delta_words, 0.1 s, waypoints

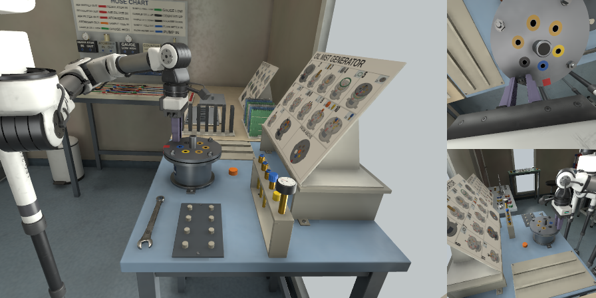R -125 271 703, 0 100 0, -5 0 -100, 20. Camera 1237, 2 40 92, 100 -5 0

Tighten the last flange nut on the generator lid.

R right 0 ccw 40
